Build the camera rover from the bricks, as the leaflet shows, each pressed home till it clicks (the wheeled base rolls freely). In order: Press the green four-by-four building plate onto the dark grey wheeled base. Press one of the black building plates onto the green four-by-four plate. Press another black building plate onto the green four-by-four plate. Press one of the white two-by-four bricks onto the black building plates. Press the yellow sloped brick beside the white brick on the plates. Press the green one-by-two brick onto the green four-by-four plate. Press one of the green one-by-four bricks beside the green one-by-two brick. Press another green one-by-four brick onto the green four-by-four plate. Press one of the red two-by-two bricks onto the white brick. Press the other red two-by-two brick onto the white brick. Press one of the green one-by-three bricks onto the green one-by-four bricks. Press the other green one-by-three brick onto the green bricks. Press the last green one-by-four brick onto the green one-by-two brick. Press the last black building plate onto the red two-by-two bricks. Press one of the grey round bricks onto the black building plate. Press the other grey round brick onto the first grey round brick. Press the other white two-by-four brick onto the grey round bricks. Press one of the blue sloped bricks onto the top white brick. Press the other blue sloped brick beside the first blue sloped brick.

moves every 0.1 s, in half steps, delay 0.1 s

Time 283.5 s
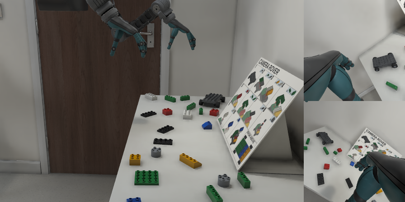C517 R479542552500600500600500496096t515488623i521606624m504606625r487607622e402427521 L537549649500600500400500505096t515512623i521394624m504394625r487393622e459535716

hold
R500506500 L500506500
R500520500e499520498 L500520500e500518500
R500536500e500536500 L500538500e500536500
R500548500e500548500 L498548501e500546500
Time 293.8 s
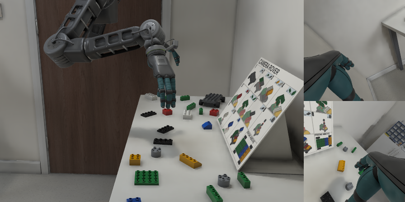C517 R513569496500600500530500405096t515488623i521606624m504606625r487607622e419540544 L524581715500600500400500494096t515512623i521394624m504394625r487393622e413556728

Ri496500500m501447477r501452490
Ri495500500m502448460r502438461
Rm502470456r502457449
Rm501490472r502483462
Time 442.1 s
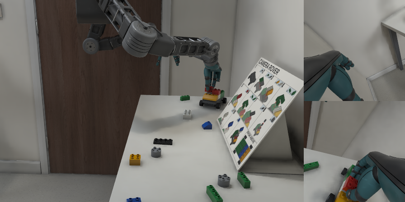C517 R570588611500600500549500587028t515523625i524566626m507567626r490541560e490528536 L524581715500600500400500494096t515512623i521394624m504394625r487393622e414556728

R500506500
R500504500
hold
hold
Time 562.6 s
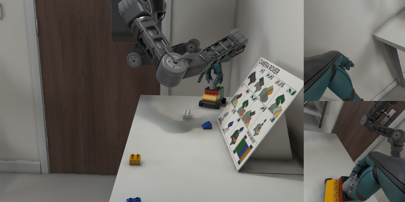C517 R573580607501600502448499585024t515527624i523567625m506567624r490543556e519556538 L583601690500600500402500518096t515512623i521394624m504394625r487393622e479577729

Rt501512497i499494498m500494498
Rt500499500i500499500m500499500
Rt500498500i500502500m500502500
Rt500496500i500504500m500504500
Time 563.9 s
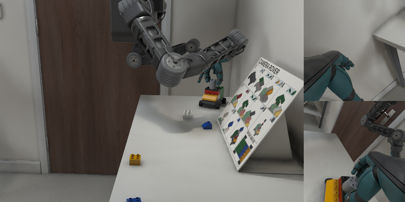C517 R573580607501600502448499585049t515515624i523579626m507578626r490540565e519556538 L583601690500600500402500518096t515512623i521394624m504394625r487393622e479576729

R501488497
R499474498
R497458499500498500500e514482492
R489456487500490500500e512464476
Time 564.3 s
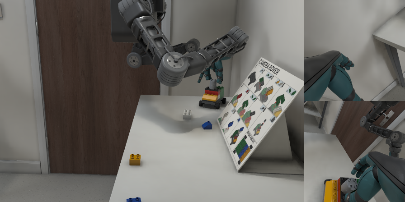C517 R572576607501600502448499585049t515515624i523579626m507578626r490540566e520555538 L583601690500600500402500518096t515512623i521394624m504394625r487393622e479576729

R473470467500478500500e503450456
R458488452498468501500e488452451
R452498447498464501500e480454452
R453502449500464500500e477458457
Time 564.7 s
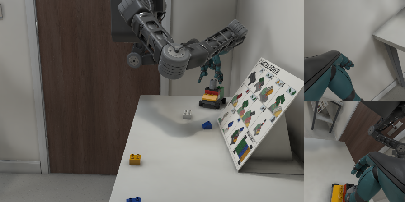C517 R566571600501600501434500575049t515515624i523579626m507578626r490540566e520546530 L583601690500600500402500518096t515512623i521394624m504394625r487393622e479576729

R455504449501464502500e476458458
R454512447501464502500e473460463
R452522447498464501500e470460466
R451538448498462501500e467468470
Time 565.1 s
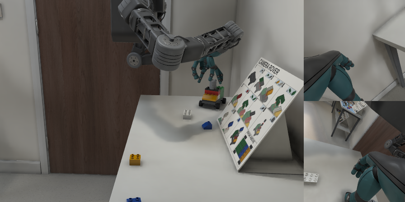C517 R557573589501600501416500555049t515515624i523579626m507578626r490540566e515537521 L583601690500600500402500518096t515512623i521394624m504394625r487393622e479576729

R452552447500462500500
R452562447501464502500
R451570448498464501500
R457564454498468501500
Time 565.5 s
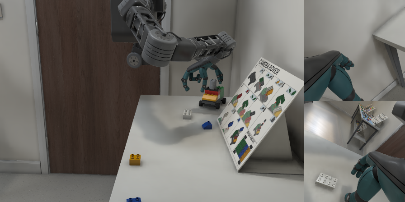C517 R546584578500600501405500531049t515515624i523579626m507578626r490540566e507533516 L583601690500600500402500518096t515512623i521394624m504394625r487393622e479576729

R466550466500474500500
R479530478500484500500
R492514490
hold
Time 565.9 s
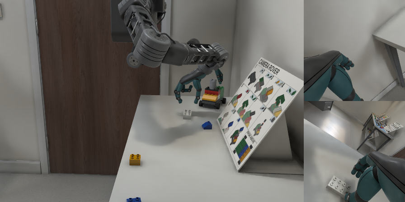C517 R540594572500600501401500515049t515515624i523579626m507578626r490540566e501533514 L583601690500600500402500518096t515512623i521394624m504394625r487393622e479576729

hold
hold
R498510494
R498520488
R496530482500502500500
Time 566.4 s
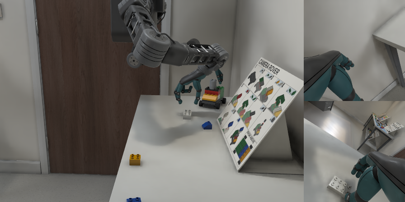C517 R540594571500600500401500515049t515515624i523579626m507578626r490540566e501533514 L583601690500600500402500518096t515512623i521394624m504394625r487393622e479576729

R497534482
R498536488
R499534496
R500528500
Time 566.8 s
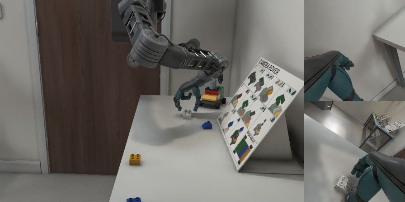C517 R540601568500600500401500516049t515515624i523579626m507578626r490540566e499534514 L583601690500600500402500518096t515512623i521394624m504394625r487393622e479576729

R500520500
R500510500
hold
hold
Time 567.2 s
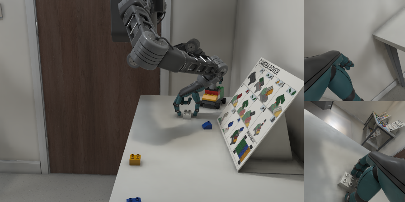C517 R540606568500600500401500516049t515515624i523579626m507578626r490540566e499535515 L583601690500600500402500518096t515512623i521394624m504394625r487393622e479576729

Rt500505500i500495500m500495500
hold
Rt500505500i500495500m500495500
Rt500504500i500494500m500494500
Rt500504500i500494500m500494500
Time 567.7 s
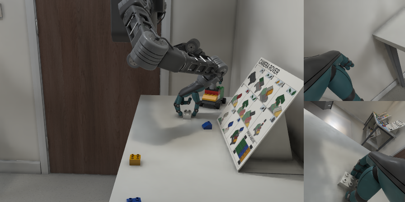C517 R540606568500600500401500516040t515519624i523574626m507574626r490540566e499535515 L583601690500600500402500518096t515512623i521394624m504394625r487393622e479576729

Rt500504500i500494500m500494500
Rt500504500i500494500m500494500
Rt500501500i500494500m500494500
Rt500502499i500498499m500498499
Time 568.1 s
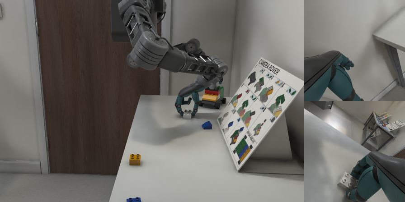C517 R540606568500600500401500516030t515523625i523567626m507567626r490540566e499535515 L583601690500600500402500518096t515512623i521394624m504394625r487393622e479576729

Rt500506499r500501498
R500494500r500500497
R500474500t500507499i500497500m499497499r500500497
R503452501500504500500r500500497
